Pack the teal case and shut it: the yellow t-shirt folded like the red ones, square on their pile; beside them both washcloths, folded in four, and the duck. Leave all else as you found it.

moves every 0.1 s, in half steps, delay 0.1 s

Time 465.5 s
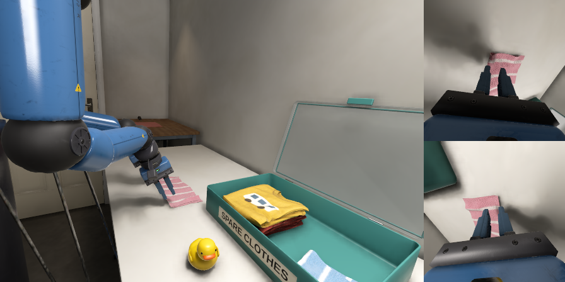C513 R467587411535591520417541462021e441519320 L443588451539590522578455545020e352510403

R501480507504526512500 L496476509495500507500
R500482511504526512500 L495478513495500507500
R499482513501528513500 L494478515497500507500
R498482514501528513500 L491478516497500507500
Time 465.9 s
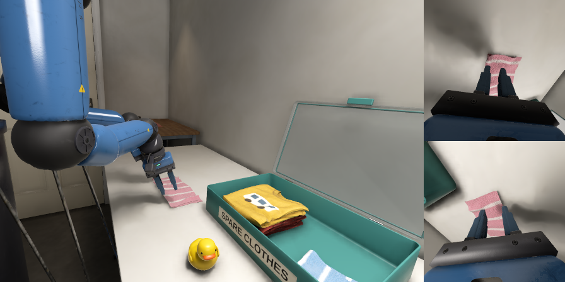C513 R467583412530594516408533480042e441519323 L442583453534592519580461546020e355511401

R498484516502528512500 L490478520495500507500
R500486517502526512500 L491480522495500507500
R499488519504526512500 L491482522497500507500
R499490519504528512500 L491482522497500507500
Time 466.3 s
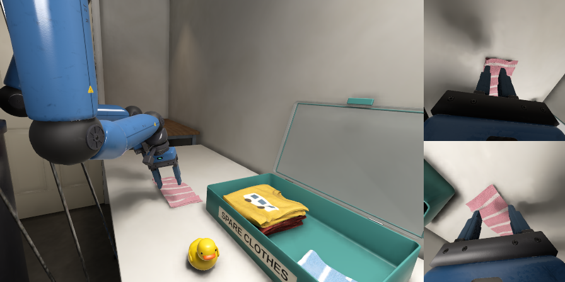C513 R467580416524596512403524501060e442519330 L440578458529594516582467547020e359512400

R499490519502528512500 L491482522497500507500
R497492518502528512500 L493484523495500507500
R498496516502528512500 L493486523495500507500
R498498516502528512500 L494486521498500506500
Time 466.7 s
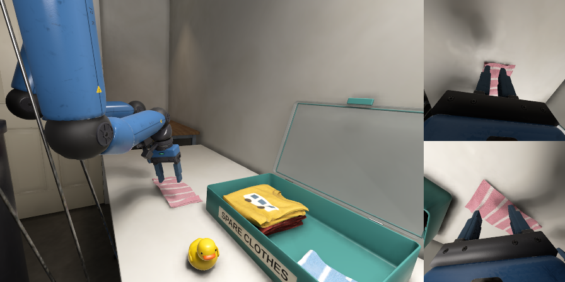C513 R466578420517598509404515522060e443519335 L438575463524596513583473548020e365513400

R498500516501528509500 L494488521498500506500
R496500516500530506500 L495488522498500506500
R496500516500532506500 L497488523499500504500
R495502517499532508500 L498488525499500504500
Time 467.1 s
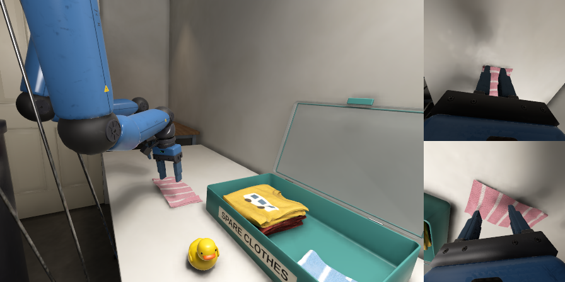C513 R465578424512599506411509544060e444518341 L437572467520597512584477548020e369515402

R495502517499530508500 L500488526498500506500
R495502517500530506500 L500490526496500505500
R496504516500530506500 L502490527496500505500
R495504517499530508500 L502490527498500506500
